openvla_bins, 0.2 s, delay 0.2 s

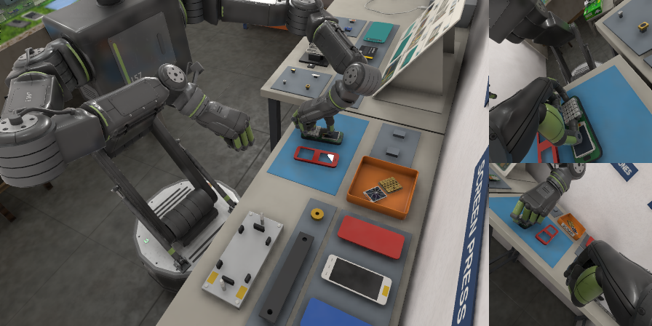R -6 -38 807, 26 69 68, 93 0 -36, 0, tips 21 44 81, 17 48 124, 6 44 75, -10 40 66, -23 39 60. L 188 -84 938, 10 68 72, 93 20 -32, 23, tips 16 -20 106, 17 -73 108, 6 -44 66, -10 -42 59, -21 -40 53. Base. Camera 655, -9 -68 -73

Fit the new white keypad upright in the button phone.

128 128 128 128 128 128 0 128 128 128 128 128 128 128 128 128 128 128 128 128 128 128 128 129 128 128 128 128 23 128 128 128 128 128 128 128 128 128 128 128 128 128 128 128 128 128 128
